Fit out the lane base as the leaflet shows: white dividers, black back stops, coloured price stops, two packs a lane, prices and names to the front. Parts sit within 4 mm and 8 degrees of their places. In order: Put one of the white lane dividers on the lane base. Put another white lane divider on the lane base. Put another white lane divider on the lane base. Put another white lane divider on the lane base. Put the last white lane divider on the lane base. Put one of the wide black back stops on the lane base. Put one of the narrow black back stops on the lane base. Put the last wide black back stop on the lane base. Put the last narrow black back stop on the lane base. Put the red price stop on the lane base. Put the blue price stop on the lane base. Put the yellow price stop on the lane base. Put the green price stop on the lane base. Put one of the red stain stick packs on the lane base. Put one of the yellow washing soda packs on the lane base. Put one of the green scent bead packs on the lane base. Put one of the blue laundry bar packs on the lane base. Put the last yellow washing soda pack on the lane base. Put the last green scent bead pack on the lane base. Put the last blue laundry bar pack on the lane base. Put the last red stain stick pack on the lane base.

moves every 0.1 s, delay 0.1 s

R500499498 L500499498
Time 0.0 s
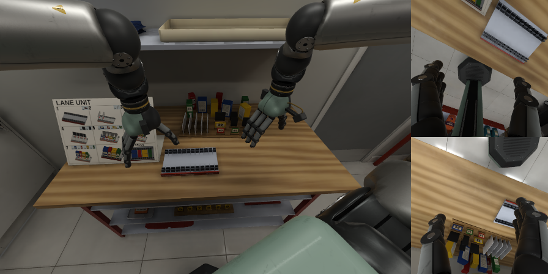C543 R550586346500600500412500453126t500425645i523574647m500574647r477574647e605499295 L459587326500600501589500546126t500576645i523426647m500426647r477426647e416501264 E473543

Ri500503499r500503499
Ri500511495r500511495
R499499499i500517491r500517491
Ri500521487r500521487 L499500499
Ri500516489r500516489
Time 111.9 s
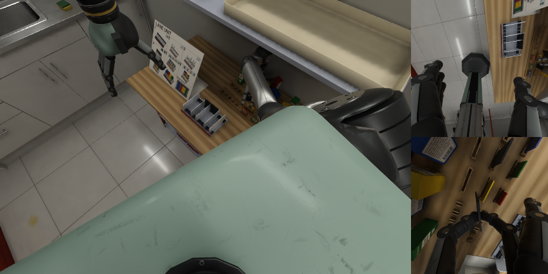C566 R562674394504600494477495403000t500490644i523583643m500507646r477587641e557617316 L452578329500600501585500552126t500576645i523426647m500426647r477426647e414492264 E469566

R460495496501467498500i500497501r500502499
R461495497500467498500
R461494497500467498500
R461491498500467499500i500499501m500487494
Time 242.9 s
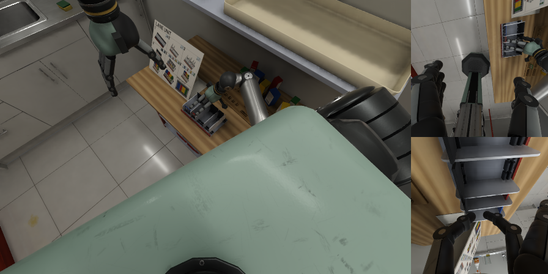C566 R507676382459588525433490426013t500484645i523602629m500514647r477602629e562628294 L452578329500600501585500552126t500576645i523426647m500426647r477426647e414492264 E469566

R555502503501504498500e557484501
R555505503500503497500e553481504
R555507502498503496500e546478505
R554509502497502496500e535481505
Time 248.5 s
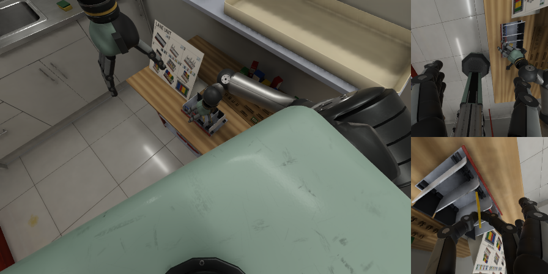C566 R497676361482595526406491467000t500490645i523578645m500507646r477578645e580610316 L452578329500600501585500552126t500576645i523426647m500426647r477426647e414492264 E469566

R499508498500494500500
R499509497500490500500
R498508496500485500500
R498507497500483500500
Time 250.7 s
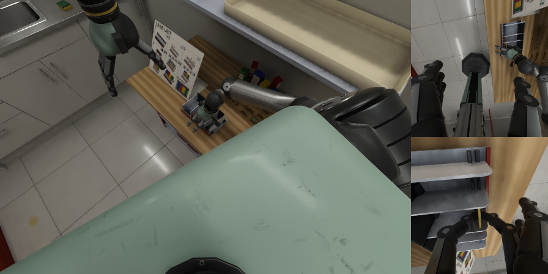C566 R495689360472595515431492428000t500491644i523578645m500507646r477578645e582608317 L452578329500600501585500552126t500576645i523426647m500426647r477426647e414492264 E469566

R499503498
R499503499
R500503499
R500502499
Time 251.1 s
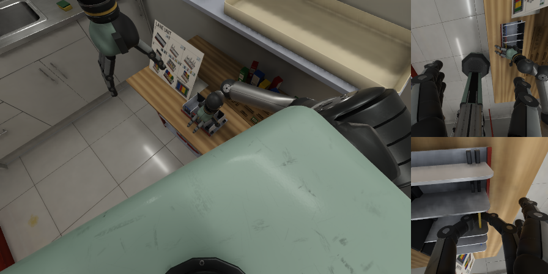C566 R495691360472595515431492428000t500491644i523578645m500507646r477578645e582608317 L452578329500600501585500552126t500576645i523426647m500426647r477426647e414492264 E469566

R500501499
hold
hold
Rt500505498m500492497
R499499499t500499500m500499500
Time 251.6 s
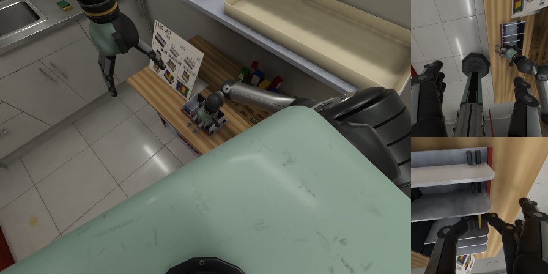C566 R495691360472595515431491428000t500490645i523578645m500507647r477578645e582609317 L452578329500600501585500552126t500576645i523426647m500426647r477426647e414492264 E469566

Rm500501500
Rt500499500
Rt500499500m500501500
R500499498t500499500
R500498498t500495500i500502499m500505500r500502499
R500497499t500494500i500512493r500513493
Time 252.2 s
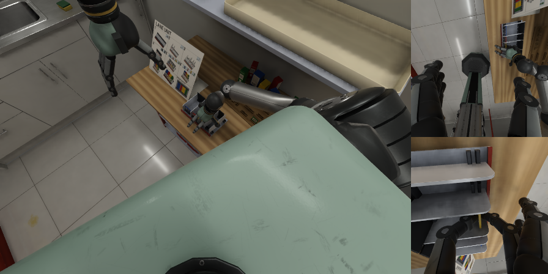C566 R495691359472595515431491428004t500488645i523578645m500509647r477578645e582609317 L452578329500600501585500552126t500576645i523426647m500426647r477426647e414492264 E469566

R500495499t500496500i500517491r500519489
R500491499i500516490r500518488
R500483499i500513491m500501500r500512491
R500476499i500505496r500508494
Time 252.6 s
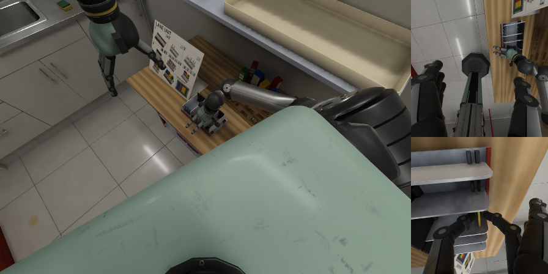C566 R495688359472595515431491428012t500484645i523595635m500514647r477596635e582607317 L452578329500600501585500552126t500576645i523426647m500426647r477426647e414492264 E469566

R500473499i500508493r500505496
R500474499i500504496
R500479499i500503497r500501499
R500486499i500503497
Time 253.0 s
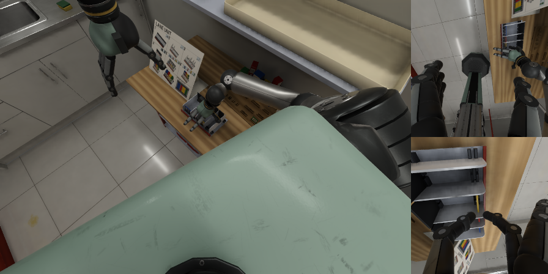C566 R495677359472595515431491428013t500484645i523600632m500514647r477602630e583605320 L452578329500600501585500552126t500576645i523426647m500426647r477426647e414492264 E469566

R500493499i500503498
hold
Ri500503497
hold
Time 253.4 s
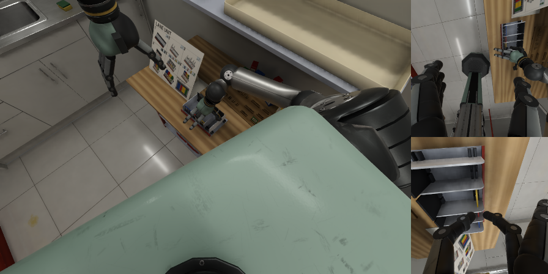C566 R495675359472595515431491428013t500484645i523601631m500514647r477602629e583604321 L452578329500600501585500552126t500576645i523426647m500426647r477426647e414492264 E469566

hold
R498499499501500500500
R493498499503498502500e498505496
R487496499505497504500e498508493
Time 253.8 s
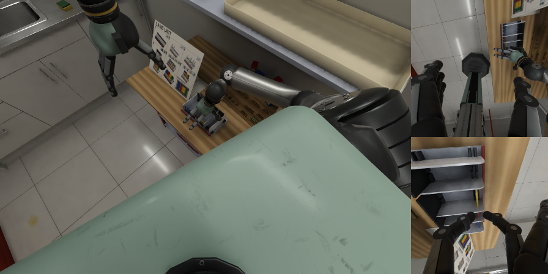C566 R494675360472595516432492427013t500484645i523603629m500514647r477602629e583605320 L452578329500600501585500552126t500576645i523426647m500426647r477426647e414492264 E469566

R482495500507496505500e498510490
R478492502509495506500e498512487
R477490505511495507500e498514483
R478487509514497506500e499517479
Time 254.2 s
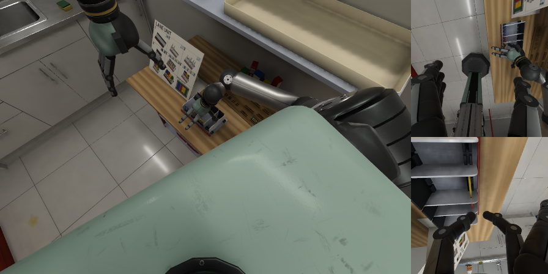C566 R486673361463590524437495422013t500484645i523603629m500514647r477602629e582610314 L452578329500600501585500552126t500576645i523426647m500426647r477426647e414492264 E469566

R486483514517502504500e498520473
R499481519517509501500e497522467
R519483521513517496500e495523461
R540488517508523491500e493523458
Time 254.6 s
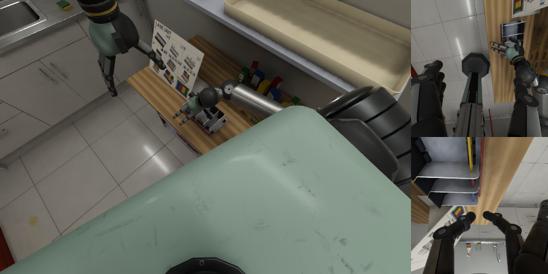C566 R483666369463581546433510427013t500484645i523603629m500514647r477602629e581619301 L452578329500600501585500552126t500576645i523426647m500426647r477426647e414492264 E469566

R556496507501527488500e494520457
R564504493494528487500e494515460
R568508479488527487500e496510463
R567511466484525488500e497508466
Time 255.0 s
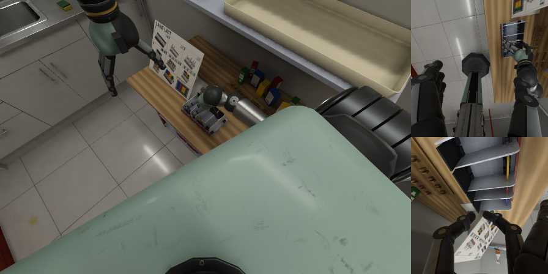C566 R508666370497586551413523456013t500484645i523603629m500514647r477602629e578627280 L452578329500600501585500552126t500576645i523426647m500426647r477426647e414492264 E469566

R559511459482522490500e498505471
R550510456481519492500e498503474
R539508456482516495500e497502478
R528505462485513497500e498501483
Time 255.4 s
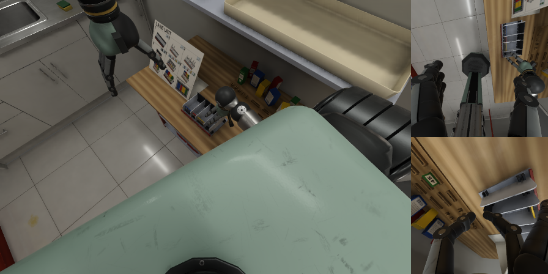C566 R533671353519595524406525477013t500484645i523603629m500514647r477602629e576629267 L452578329500600501585500552126t500576645i523426647m500426647r477426647e414492264 E469566

R519503471489509498500
R510501483494505498500
R504500493
R501499498
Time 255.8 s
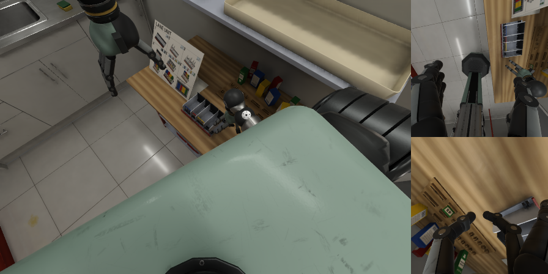C566 R540672343523597509404524485013t500484645i523603629m500514647r477602629e576629263 L452578329500600501585500552126t500576645i523426647m500426647r477426647e414492265 E469566

hold
hold
R503498501499498501500m500501500
R507499504497496502500
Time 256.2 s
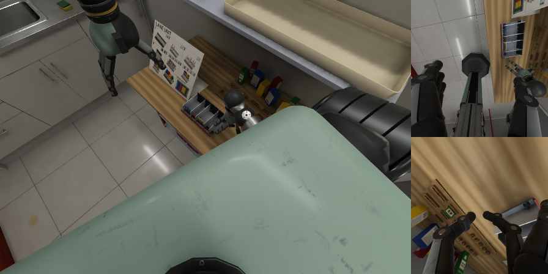C566 R540672343523597508404524484013t500484645i523603629m500514647r477602629e576629262 L452578329500600501585500552126t500576645i523426647m500426647r477426647e414492264 E469566

R514502508496494504500
R521504513495491505500
R526507516495488506500
R528509518495487507500
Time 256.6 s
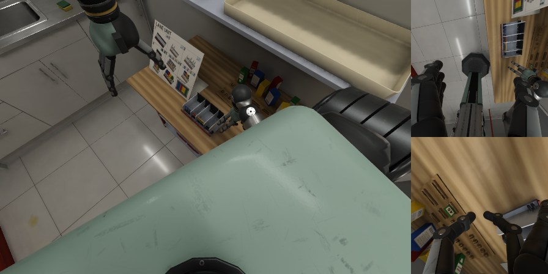C566 R548674347516599504405517472014t500484645i523603629m500515647r477602629e564632260 L452578329500600501585500552126t500576645i523426647m500426647r477426647e414492264 E469566

R530510518496486508500
R530509518496486508500
R530509518496486508500
R530509518497486507500
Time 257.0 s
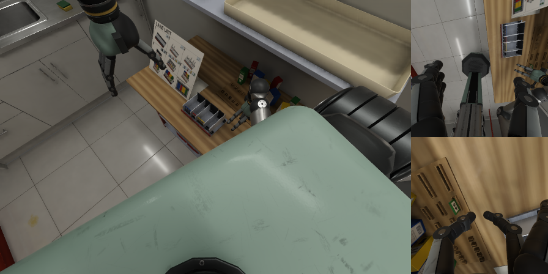C566 R561678355503600498412502453014t500484645i523603629m500515647r477602629e549634268 L452578329500600501585500552126t500576645i523426647m500426647r477426647e414492264 E469566

R527509516498487507500
R523508513498489506500
R515507509499493504500
R509506504500496502500
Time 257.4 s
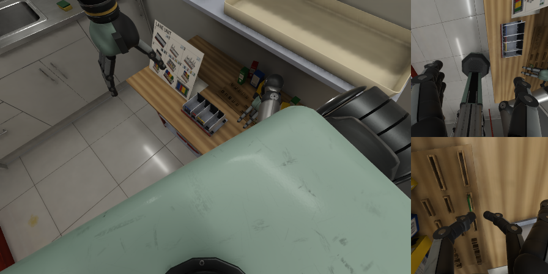C566 R571683362493600494422491438014t500484645i523603629m500515647r477602629e546633280 L452578329500600501585500552126t500576645i523426647m500426647r477426647e414492264 E469566

R503503501
hold
hold
hold
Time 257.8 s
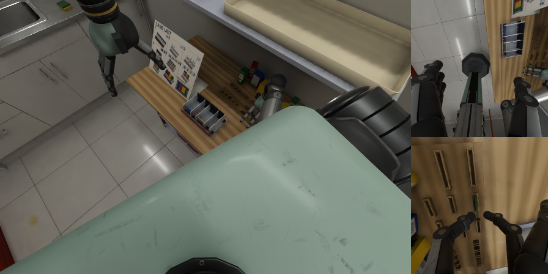C566 R573684363492599494424490436014t500484645i523603629m500515647r477602629e546633281 L452578329500600501585500552126t500576645i523426647m500426647r477426647e414492264 E469566

R502502498
R504505497
R503510497
R501513497t500502500m500498500
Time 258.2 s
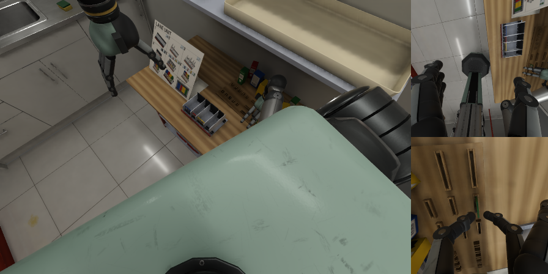C566 R574686362492600494423490436014t500484645i523603629m500515647r477602629e547633280 L452578329500600501585500552126t500576645i523426647m500426647r477426647e414492264 E469566

R500512498t500505500m500494500
R500509498
R500504499t500505500m500494500
Rt500505500m500494500
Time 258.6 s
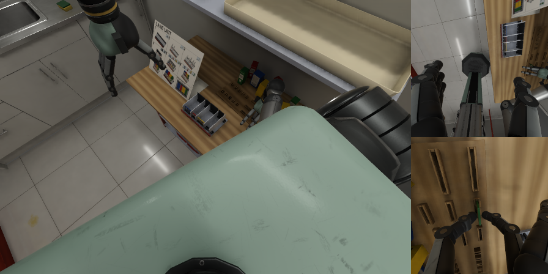C566 R574691362492600494423490436005t500487645i523603629m500510647r477602629e547633280 L452578329500600501585500552126t500576645i523426647m500426647r477426647e414492264 E469566

Rt500505500m500494500
Rt500501499m500496498
Rt500505497i500497503m500491495r500497502
R499498499t500509496i500494505m500485492r500494505
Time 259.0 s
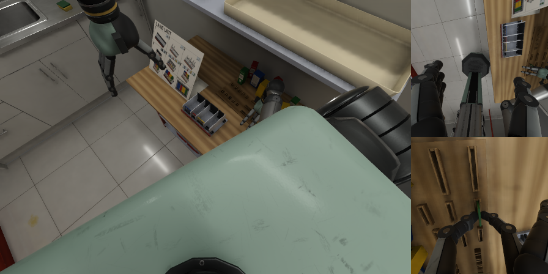C566 R574691362493600494423490436001t500489645i523603629m500508647r477602629e547633280 L452578329500600501585500552126t500576645i523426647m500426647r477426647e414492264 E469566

R499492499t500510495i500494505m500484492r500494505
R499486499t500511495i500494505r500494505
R496483498500501500500i500494505r500494505
R489483497499503500500t500510496i500493505m500484492r500493505
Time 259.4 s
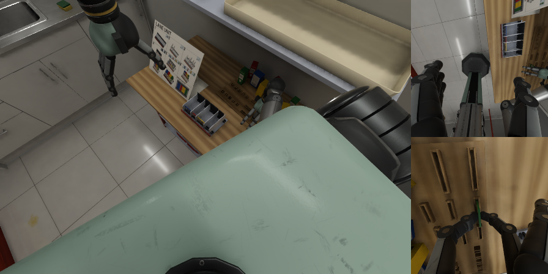C566 R574687362493600494423490437000t500490644i523596634m500507646r477595635e546633280 L452578329500600501585500552126t500576645i523426647m500426647r477426647e414492264 E469566

R475483495499506500500i500493505r500493504
R462484492500508500500r500493504
R454485491501510500500i500495503r500493504e491502483
R450485490501512500500r500493504e493502482
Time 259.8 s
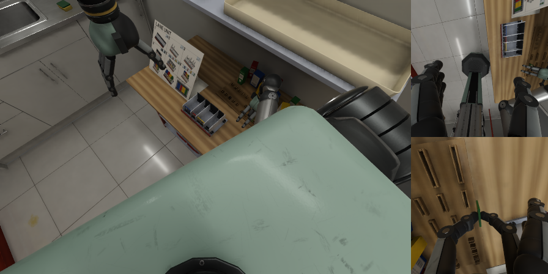C566 R561681360492600494418490444000t500490645i523589640m500507646r477587640e543633274 L452578329500600501585500552126t500576645i523426647m500426647r477426647e414492264 E469566

R449485490501512500500r500493504e495501483
R448486490502512500500i500497502e497500485
R448488491502512501500e499500489
R448489490501511501500e500501494
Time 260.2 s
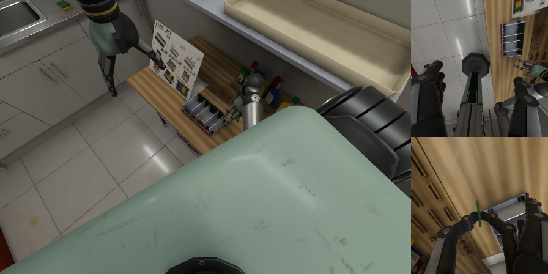C566 R539675357492600498409492460000t500491645i523585642m500507646r477580645e542634267 L452578329500600501585500552126t500576645i523426647m500426647r477426647e414492264 E469566

R448491491499511500500
R448494491498511500500
R455498493498510500500i500501499
R464501494498508501500
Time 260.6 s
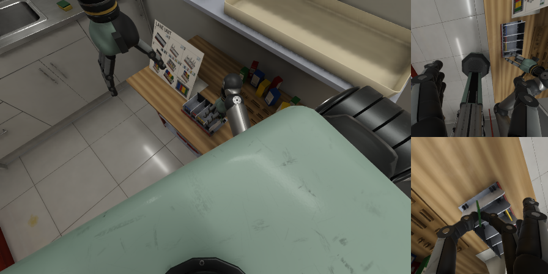C566 R517672353492600499403492476000t500491645i523584643m500507646r477579645e543634268 L452578329500600501585500552126t500576645i523426647m500426647r477426647e414492264 E469566

R475502496499506501500
R484502497499504500500i500498501
R493501498
R498500499
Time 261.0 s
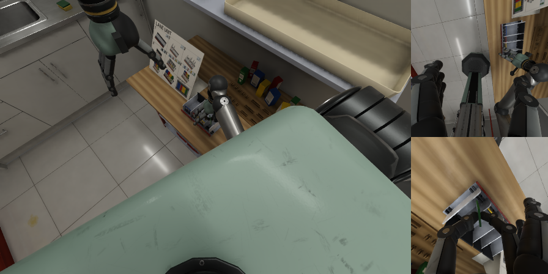C566 R507674352492600497402492484000t500491645i523584643m500507646r477579645e542634270 L452578329500600501585500552126t500576645i523426647m500426647r477426647e415492264 E469566

hold
hold
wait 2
R502501497501500502500
R504504496501499503500
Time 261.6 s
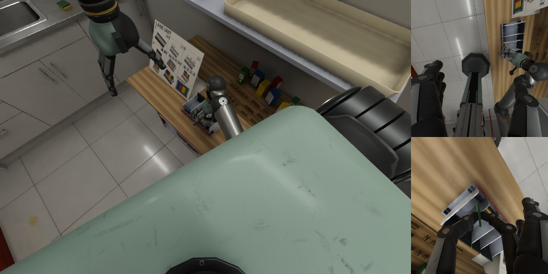C566 R507674352491600497402491484000t500491645i523582643m500507646r477579645e541634269 L452578329500600501585500552126t500576645i523426647m500426647r477426647e415492264 E469566

R502507496501498502500
R500509497500496501500
R499509498500491500500
R498507498500487500500
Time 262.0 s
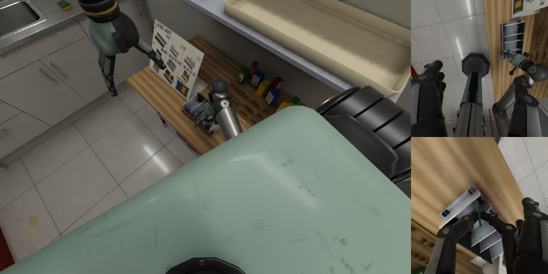C566 R507678351488599497403488479000t500491645i523582643m500507646r477579645e539633267 L452578329500600501585500552126t500576645i523426647m500426647r477426647e414492264 E469566

R498506497500484500500
R498506497501482500500
R499506497501481500500
R499505497500481500500
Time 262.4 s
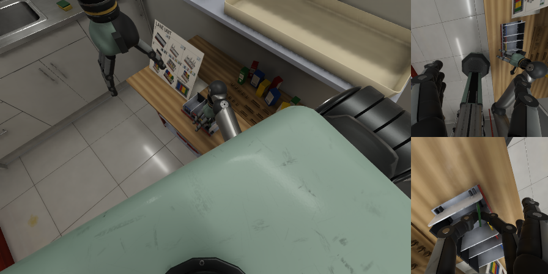C566 R507681350490599495411489455000t500491645i523582643m500507646r477579645e537633266 L452578329500600501585500552126t500576645i523426647m500426647r477426647e415492264 E469566

R498506498500481500500
R498507498500483500500
R499506498500488500500
R499505498500493500500
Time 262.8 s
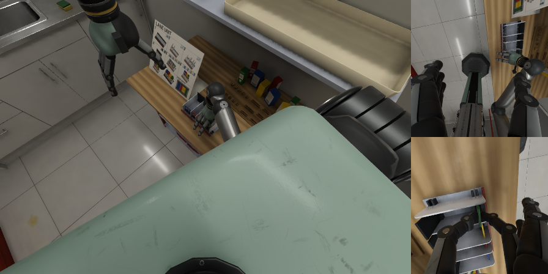C566 R506684350492599492426488434000t500491645i523582643m500507646r477579645e536633267 L452578329500600501585500552126t500576645i523426647m500426647r477426647e415492264 E469566

R500503499501496501500
hold
R500499498500500500500
hold
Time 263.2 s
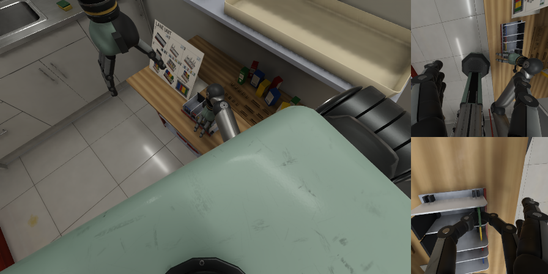C566 R506685350491599492430488430000t500491645i523582643m500507646r477579645e536633267 L452578329500600501585500552126t500576645i523426647m500426647r477426647e414492264 E469566

hold
R500500499
R500502499
R500503498
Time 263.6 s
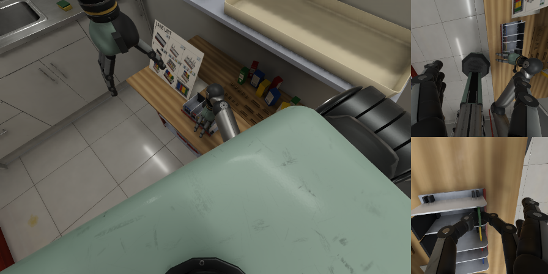C566 R506686349492599492429488430000t500491645i523582643m500507646r477579645e536633267 L452578329500600501585500552126t500576645i523426647m500426647r477426647e415492264 E469566

R500504498
R499504499
R500504499
R500503499
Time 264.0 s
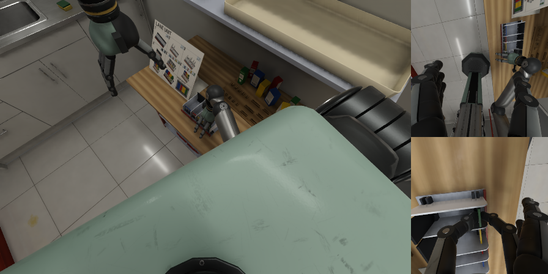C566 R506688349492599492429488430000t500491645i523582643m500507646r477579645e536633267 L452578329500600501585500552126t500576645i523426647m500426647r477426647e414492264 E469566

R500503499
R500503499
R500504499
R500504499
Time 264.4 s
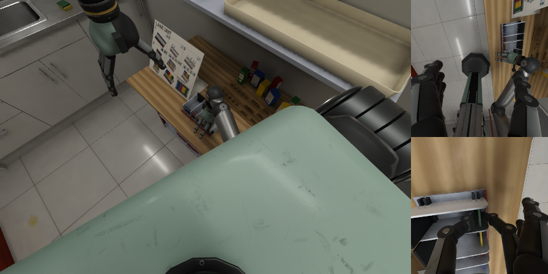C566 R506689349492599492429488430000t500491645i523582643m500507646r477579645e536633267 L452578329500600501585500552126t500576645i523426647m500426647r477426647e415492264 E469566

R500503499
hold
hold
hold
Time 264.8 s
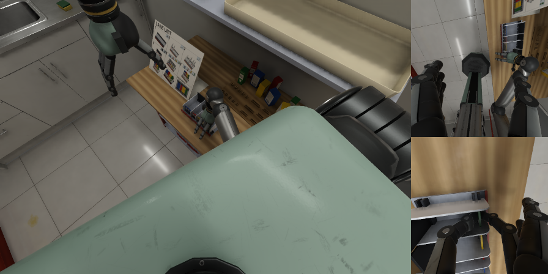C566 R506691349492599492429488430000t500491645i523582643m500507646r477579645e536633267 L452578329500600501585500552126t500576645i523426647m500426647r477426647e415492264 E469566

R500498499t500509496i500499500m500487494
Rt500504499m500494498
Rt500499500i500501500m500501500
Ri500501500
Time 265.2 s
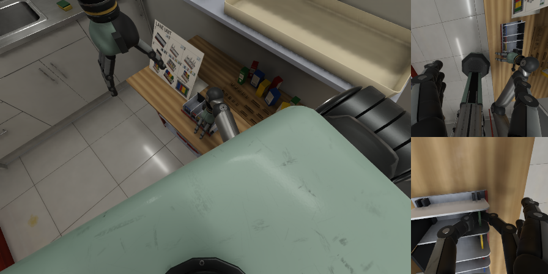C566 R506691349492599492429488430000t500490645i523581644m500507647r477579645e536633267 L452578329500600501585500552126t500576645i523426647m500426647r477426647e415492264 E469566

Rt500499500
Rm500500499
R500498499t500498500m500502500
R500496499t500494500i500505497m500506500r500506497
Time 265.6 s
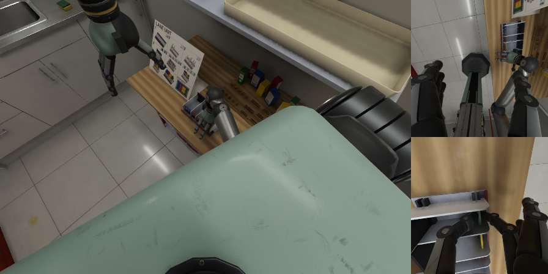C566 R506691349492599492429488430003t500489645i523583644m500509647r477579645e536633267 L452578329500600501585500552126t500576645i523426647m500426647r477426647e415492264 E469566

R500491499t500494500i500510493m500506500r500513492
R500485499t500496500i500511493m500504500r500514492
R500477498t500499500i500512492r500513491
R501473499500501500500t500499500i500511492m500501500r500511491
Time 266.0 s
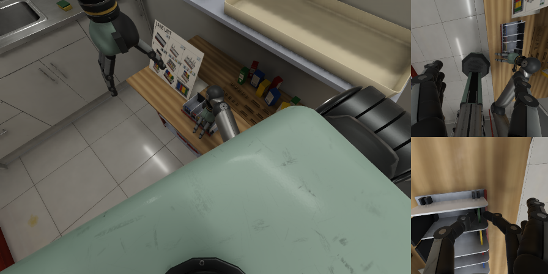C566 R506686349492599492429488430013t500484645i523592637m500515647r477592638e536633267 L452578329500600501585500552126t500576645i523426647m500426647r477426647e414492264 E469566

R508478504500504499500t500496500i500508494m500504500r500505496
R517485510501508498500t500492500m500508500
R531490518502515497500t500490500m500510500r500503498e513501513
R542492526503522497500t500488500i500503497m500512500r500504496e518500517
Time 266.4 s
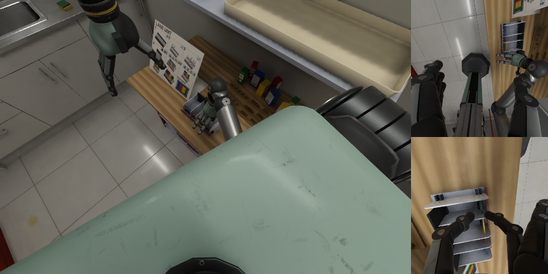C566 R511678353493600494423490437023t500479645i523600631m500520647r477598633e538633270 L452578329500600501585500552126t500576645i523426647m500426647r477426647e415492264 E469566

R551493532504525496500t500488500m500512500r500504496
R554494534506526496500t500489500m500510500
R555495535507527496500
R553496534508526496500
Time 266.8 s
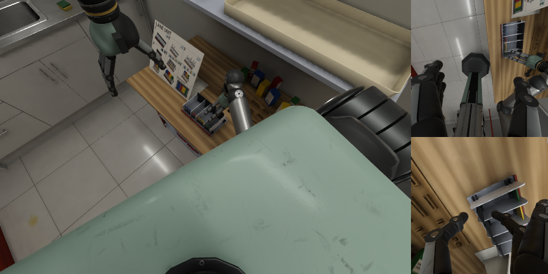C566 R533675367497600503405498470048t500467645i523601631m500532647r477602629e546633277 L452578329500600501585500552126t500576645i523426647m500426647r477426647e414492264 E469566

R553496534508525496500
R554495535509526497500
R554495536509526498500
R553495535508525498500
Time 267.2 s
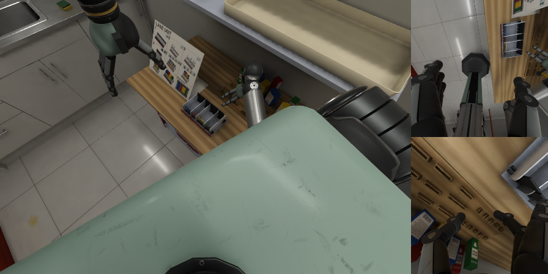C566 R557673383505599515400503509053t500464645i523601631m500534647r477602629e553631286 L452578329500600501585500552126t500576645i523426647m500426647r477426647e414492264 E469566

R553493535508525499500
R554493536509525500500
R553493535508524501500
R554492535507524502500
